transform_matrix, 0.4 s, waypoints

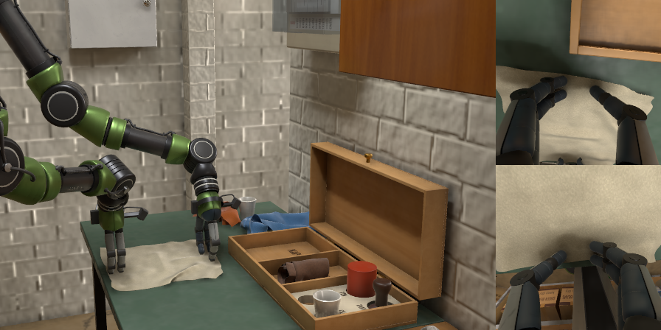R 328 57 18, 1 -2 -100, -1 -100 2, 34, tips 0 -26 146, 12 25 146, -12 25 147. L 561 53 17, 0 2 -100, -1 -100 -2, 33, tips 0 26 145, 12 -25 147, -12 -25 147. Base. Camera 109 -1396 586, 35 91 -23, 93 -36 0
right matrix: 1.000 -0.009 0.005 0.328 -0.009 -1.000 -0.019 0.057 0.005 0.019 -1.000 0.018; gripper: 0.034; thumb: 0.000 -0.026 0.146; index: 0.012 0.025 0.146; middle: -0.012 0.025 0.147
left matrix: 1.000 -0.014 0.001 0.561 -0.014 -1.000 0.018 0.053 0.001 -0.018 -1.000 0.017; gripper: 0.033; thumb: 0.000 0.026 0.145; index: 0.012 -0.025 0.147; middle: -0.012 -0.025 0.147
base: 0.000 0.000 0.000

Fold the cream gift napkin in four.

right matrix: 1.000 -0.009 -0.003 0.328 -0.009 -1.000 -0.022 0.056 -0.003 0.022 -1.000 0.015; gripper: 0.020; thumb: 0.000 -0.020 0.145; index: 0.012 0.019 0.146; middle: -0.012 0.017 0.147
left matrix: 1.000 -0.014 0.003 0.560 -0.014 -1.000 0.019 0.054 0.003 -0.019 -1.000 0.013; gripper: 0.019; thumb: 0.000 0.019 0.146; index: 0.012 -0.016 0.147; middle: -0.012 -0.017 0.147
